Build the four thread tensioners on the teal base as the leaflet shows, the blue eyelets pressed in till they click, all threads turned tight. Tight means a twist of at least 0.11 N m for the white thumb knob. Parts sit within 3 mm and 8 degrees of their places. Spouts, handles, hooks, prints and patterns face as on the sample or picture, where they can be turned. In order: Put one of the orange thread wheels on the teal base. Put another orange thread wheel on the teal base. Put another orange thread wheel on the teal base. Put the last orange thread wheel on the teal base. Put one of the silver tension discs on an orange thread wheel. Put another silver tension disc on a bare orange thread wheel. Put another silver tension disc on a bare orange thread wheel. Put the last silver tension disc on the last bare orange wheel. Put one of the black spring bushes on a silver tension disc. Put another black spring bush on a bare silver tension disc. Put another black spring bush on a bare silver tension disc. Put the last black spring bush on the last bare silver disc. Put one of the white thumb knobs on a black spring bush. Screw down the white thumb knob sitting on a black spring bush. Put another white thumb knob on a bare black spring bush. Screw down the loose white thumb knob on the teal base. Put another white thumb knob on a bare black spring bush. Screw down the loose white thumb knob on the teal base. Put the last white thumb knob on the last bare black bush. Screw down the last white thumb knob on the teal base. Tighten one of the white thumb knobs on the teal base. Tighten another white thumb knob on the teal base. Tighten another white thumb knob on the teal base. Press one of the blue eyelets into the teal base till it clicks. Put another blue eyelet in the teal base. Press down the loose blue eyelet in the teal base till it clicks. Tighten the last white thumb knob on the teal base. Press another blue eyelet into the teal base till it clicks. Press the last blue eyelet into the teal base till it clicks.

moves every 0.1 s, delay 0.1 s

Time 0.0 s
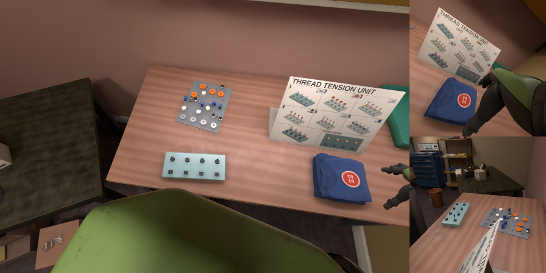C564 R642648278500600500538500592096t515488623i521606624m504606625r487607622e627541212 E522564

hold
B500500503
B500500509
B500500519
B500500530
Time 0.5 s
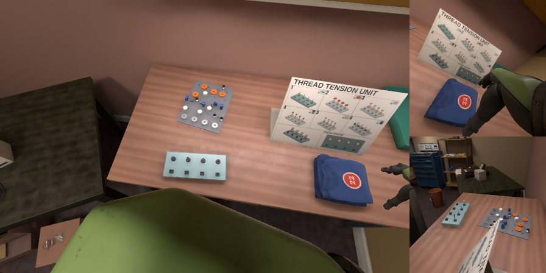C564 R642648278500600500538500592096t515488623i521606624m504606625r487607622e627541212 E522564

R499499502 B500500539
B500500547
B500500554
B500500561
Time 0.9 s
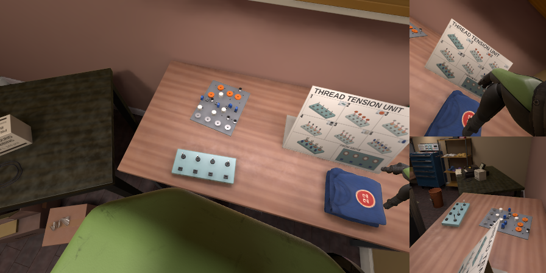C564 R642647278500600500538500592096t515488623i521606624m504606625r487607622e627541212 E522564

B500500567
B500500572
R499500501 B500500576
B500500578
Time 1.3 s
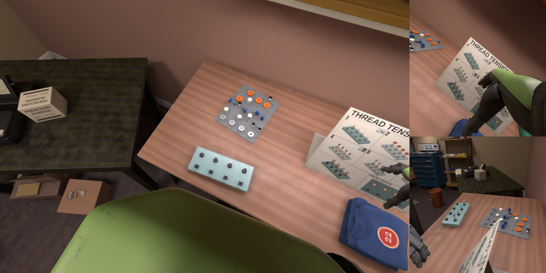C564 R642647278500600500538500592096t515488623i521606624m504606625r487607622e626541208 E522564

B500500580
B500500581
B500500580
B500500578
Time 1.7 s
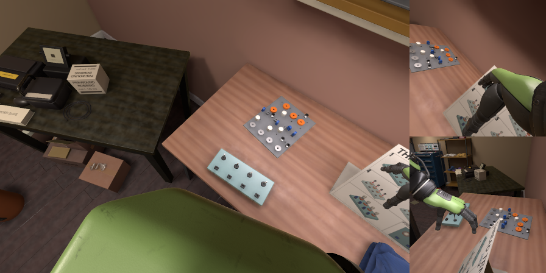C564 R642647278500600500538500592096t515488623i521606624m504606625r487607622e627541212 E522564

B500500575
B500500571
B500500566
B500500559
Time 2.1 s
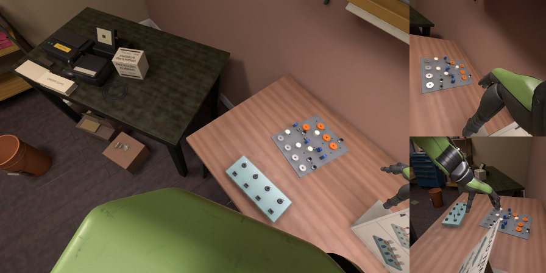C564 R642647278500600500538500592096t515488623i521606624m504606625r487607622e627541212 E522564

B500500552
B500500544
R500500499 B500500536
B500500527
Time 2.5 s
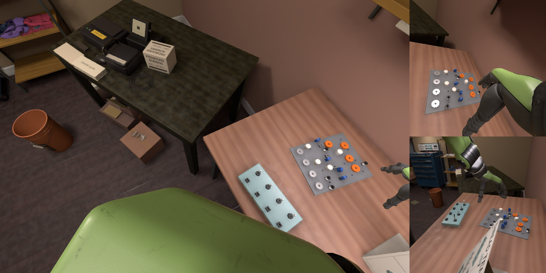C564 R642647278500600500538500592096t515488623i521606624m504606625r487607622e627541212 E522564

B500500517
R501500499 B500500508
B507500500
B521500496
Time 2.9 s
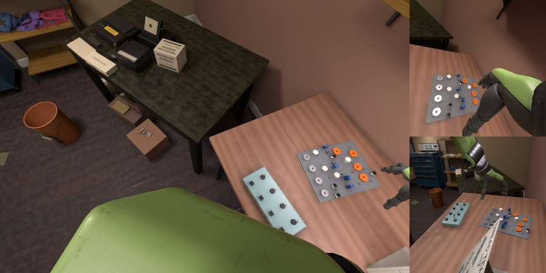C564 R642647278500600500538500592096t515488623i521606624m504606625r487607622e627541212 E522564

B534500494
B538500494
B531500495
B516500497
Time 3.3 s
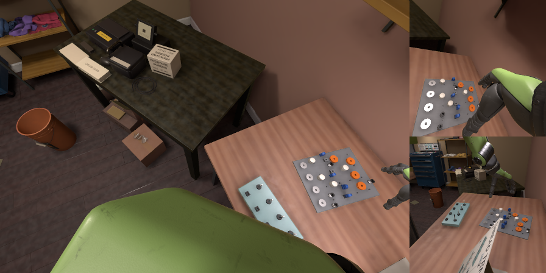C564 R642648277500600499538501592096t515488623i521606624m504606625r487607622e626541209 E522564

hold
hold
hold
hold
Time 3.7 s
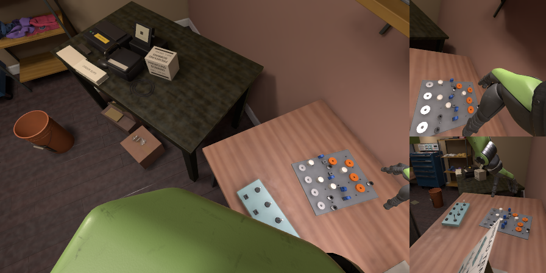C564 R643647278500600500538500592096t515488623i521606624m504606625r487607622e627541214 E522564

hold
hold
hold
hold
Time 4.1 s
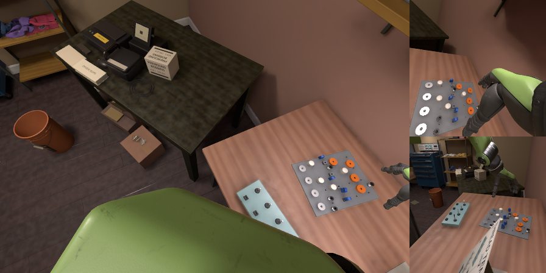C564 R642648278500600500538500592096t515488623i521606624m504606625r487607622e626541212 E522564

E494500
E474499
E443498
E410498
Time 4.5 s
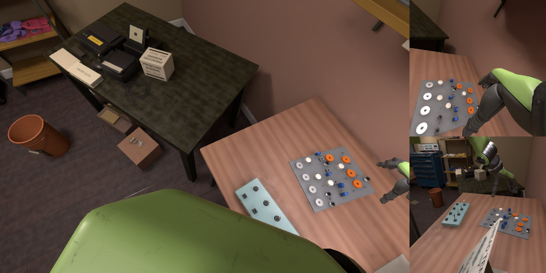C564 R640648286500600500533500594096t515488623i521606624m504606625r487607622e628541219 E519563

E381497
E363497
E358496
E366496
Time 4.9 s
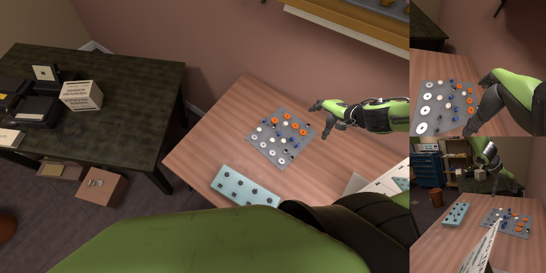C563 R588648353500600500475500597096t515488623i521606624m504606625r487607622e615541291 E485563

E386497
E417498
E452499
hold
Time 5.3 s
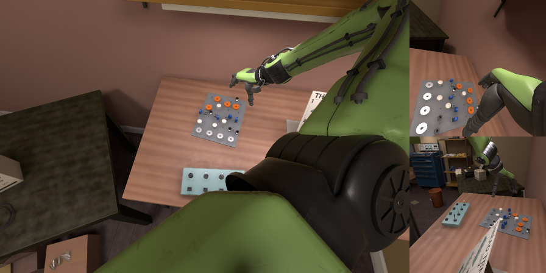C562 R532648378500600500438500579096t515488623i521606624m504606625r487607622e582541332 E462562

hold
hold
hold
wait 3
Ri499500500m500490500r500497501
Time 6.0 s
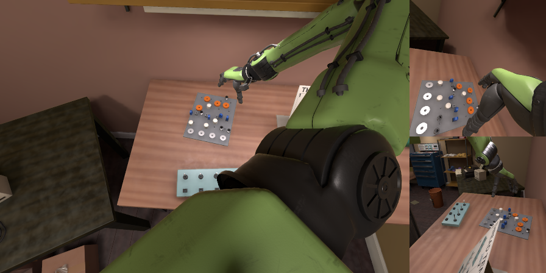C562 R528648379500600500436500577096t515488623i521606624m504606625r487607622e580541334 E460562

Ri497500500m500466493r500476499
Ri495500500m501445471r501442481
Ri495500500m502452457r502441455
Rm501474462r503463450
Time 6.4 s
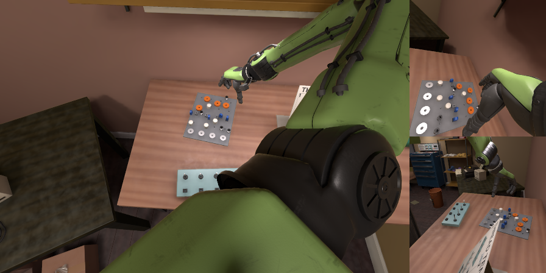C562 R528648379500600500436500577075t515488623i516605624m505551598r488550602e580541334 E460562

hold
Rm501498493r501499489
Rm501500495r500500495
Rr500501496
